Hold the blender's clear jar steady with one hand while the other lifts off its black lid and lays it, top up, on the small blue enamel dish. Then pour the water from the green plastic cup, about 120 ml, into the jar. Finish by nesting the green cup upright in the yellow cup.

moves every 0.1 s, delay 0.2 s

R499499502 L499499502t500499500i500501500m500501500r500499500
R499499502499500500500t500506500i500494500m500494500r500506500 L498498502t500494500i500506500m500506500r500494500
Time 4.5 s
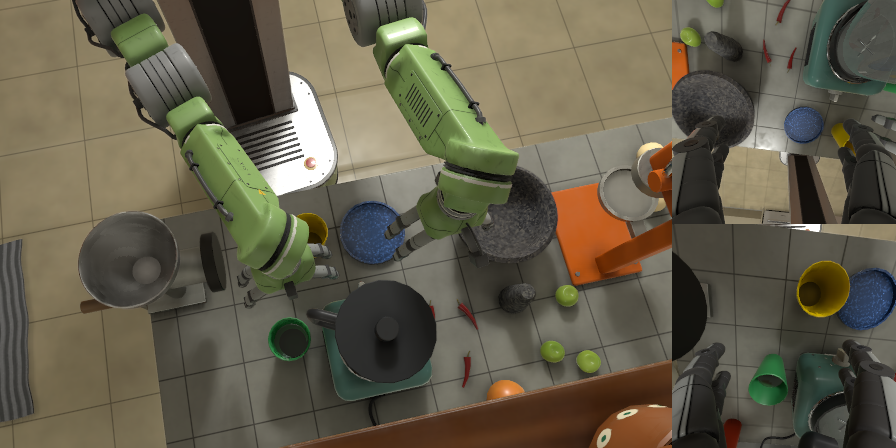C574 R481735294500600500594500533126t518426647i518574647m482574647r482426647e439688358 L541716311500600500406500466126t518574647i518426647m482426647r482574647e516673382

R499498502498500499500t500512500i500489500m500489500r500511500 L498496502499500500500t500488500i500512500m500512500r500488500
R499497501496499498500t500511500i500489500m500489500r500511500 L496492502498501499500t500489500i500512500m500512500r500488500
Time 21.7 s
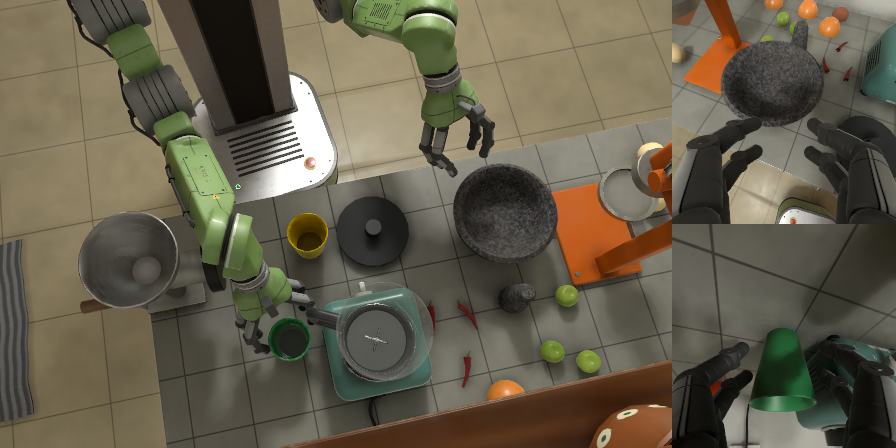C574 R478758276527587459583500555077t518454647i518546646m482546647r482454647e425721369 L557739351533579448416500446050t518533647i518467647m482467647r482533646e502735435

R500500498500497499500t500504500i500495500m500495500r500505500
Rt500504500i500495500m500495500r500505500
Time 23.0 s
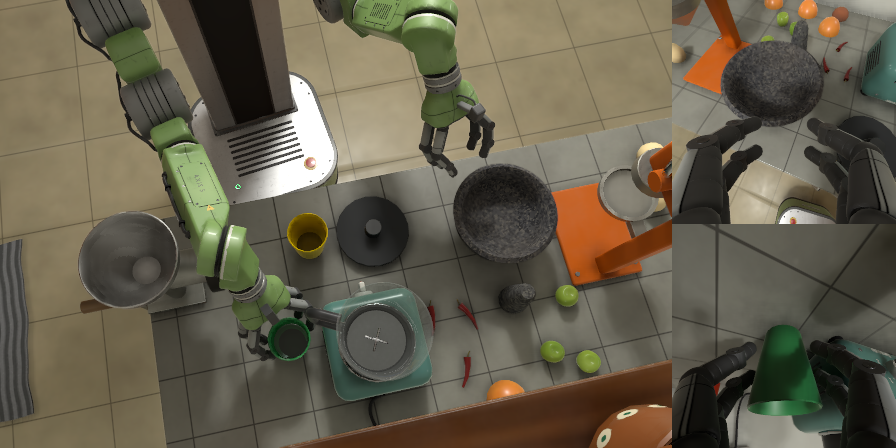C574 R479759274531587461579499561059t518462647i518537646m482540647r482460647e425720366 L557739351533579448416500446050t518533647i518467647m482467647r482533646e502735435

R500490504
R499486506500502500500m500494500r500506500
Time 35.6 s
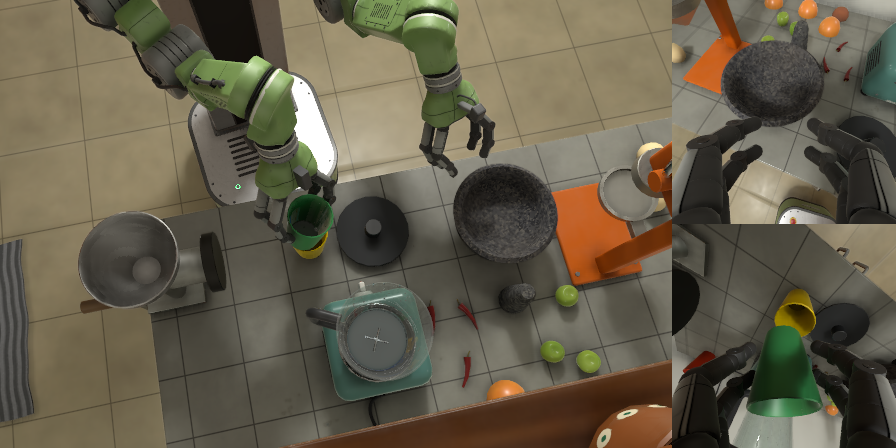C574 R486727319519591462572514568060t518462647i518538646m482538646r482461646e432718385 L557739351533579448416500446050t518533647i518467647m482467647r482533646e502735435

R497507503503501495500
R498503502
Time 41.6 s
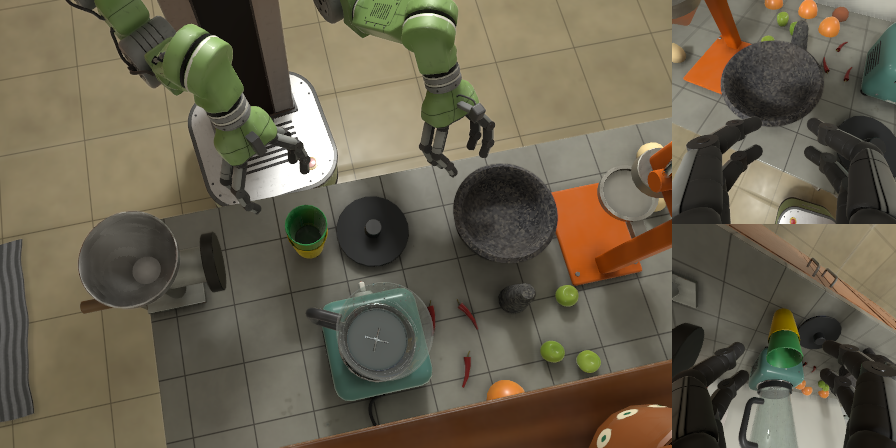C574 R475723332531589466575499566086t518449647i518551647m482551647r482449647e421723393 L557739351533579448416500446050t518533647i518467647m482467647r482533646e502735435

hold
hold
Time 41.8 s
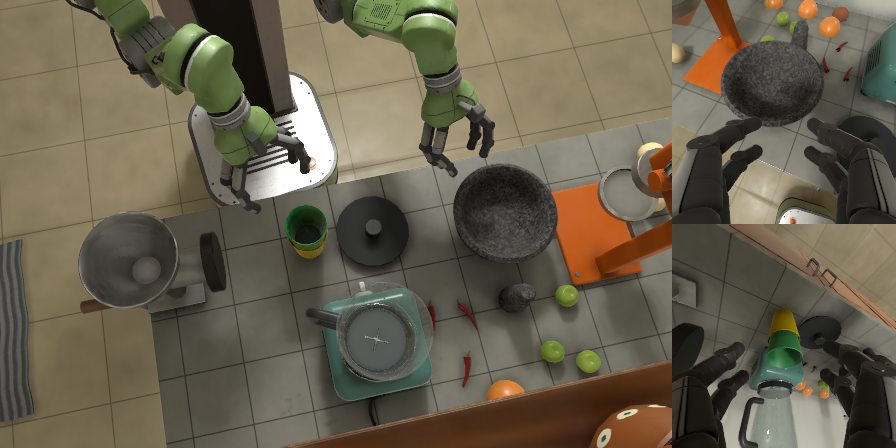C574 R475723332531589466575499566086t518449647i518551647m482551647r482449647e421723393 L557739351533579448416500446050t518533647i518467647m482467647r482533646e502735435

hold
hold
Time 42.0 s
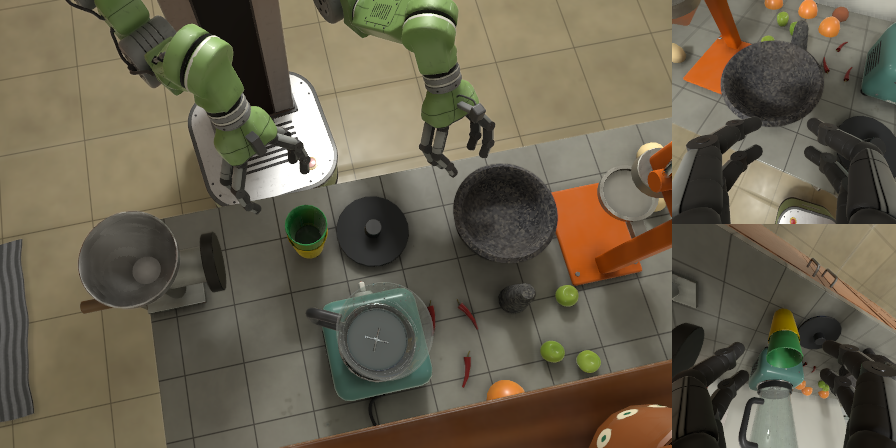C574 R475723332531589466575499566086t518449647i518551647m482551647r482449647e421723393 L557739351533579448416500446050t518533647i518467647m482467647r482533646e502735435

hold
hold
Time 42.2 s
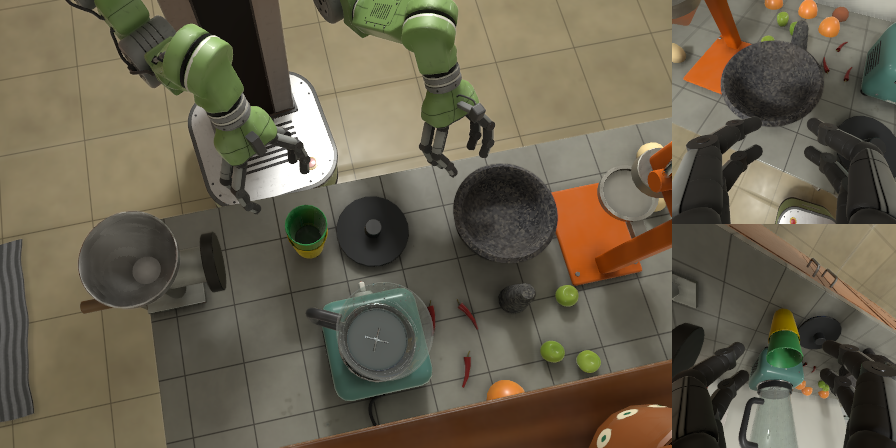C574 R475723332531589466575499566086t518449647i518551647m482551647r482449647e421723393 L557739351533579448416500446050t518533647i518467647m482467647r482533646e502735435

hold
R499499501
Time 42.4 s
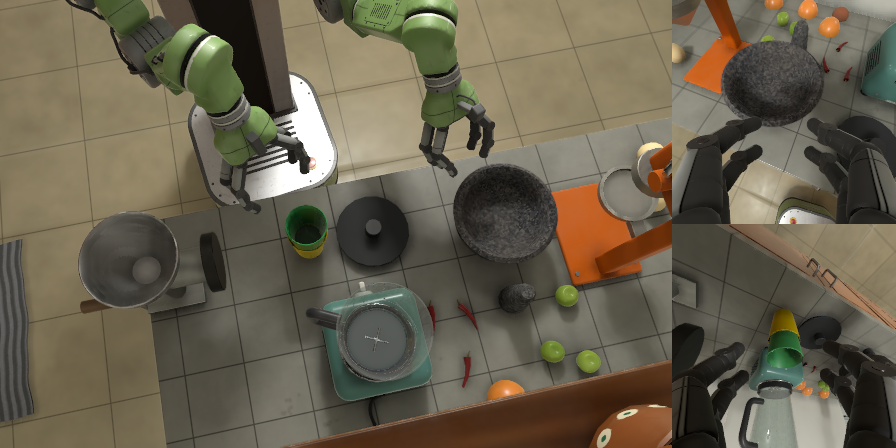C574 R475723332531589466575499566086t518449647i518551647m482551647r482449647e421723393 L557739351533579448416500446050t518533647i518467647m482467647r482533646e502735435

Re496494504 Le500501499
hold
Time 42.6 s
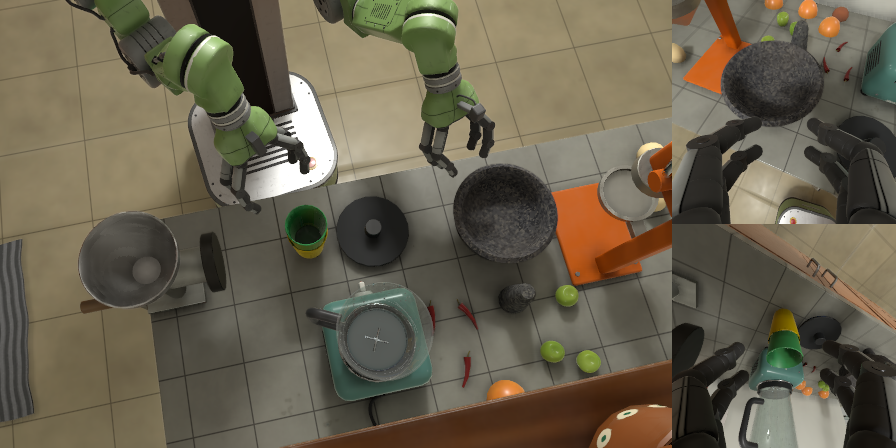C574 R475723332531589466575499566086t518449647i518551647m482551647r482449647e421723393 L557739351533579448416500446050t518533647i518467647m482467647r482533646e502735435

hold
hold
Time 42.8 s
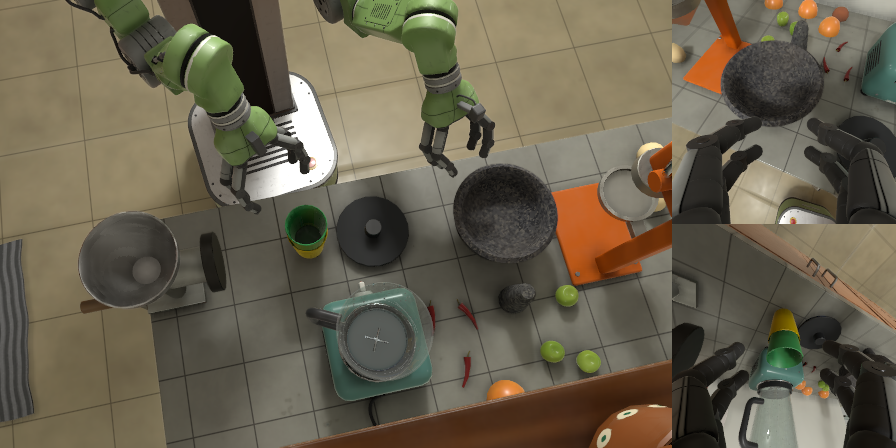C574 R475723332531589466575499566086t518449647i518551647m482551647r482449647e420723394 L557739351533579448416500446050t518533647i518467647m482467647r482533646e502735435

hold
hold
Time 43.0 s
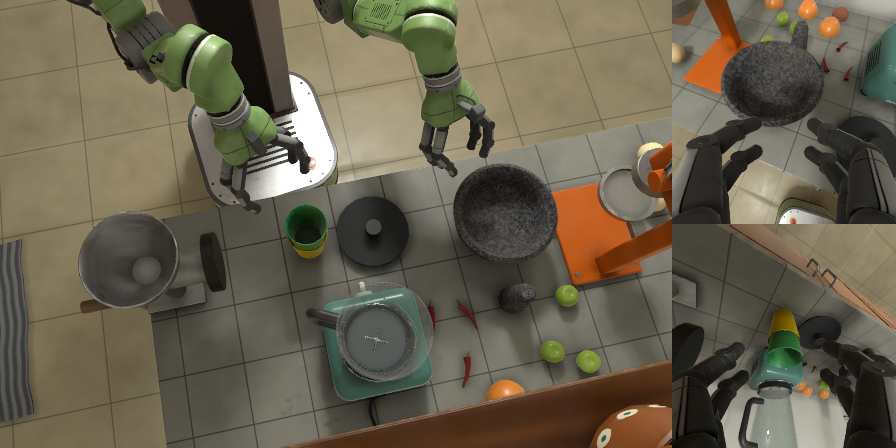C574 R475723333531589466575499566086t518449647i518551647m482551647r482449647e419722395 L557739351533579448416500446050t518533647i518467647m482467647r482533646e502735435

hold
hold
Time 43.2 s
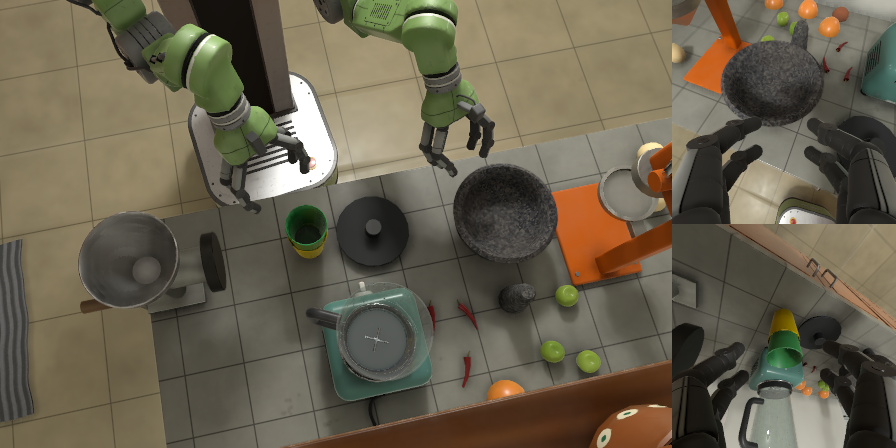C574 R475723333531589466575499566086t518449647i518551647m482551647r482449647e419722395 L557739351533579448416500446050t518533647i518467647m482467647r482533646e502735435

done
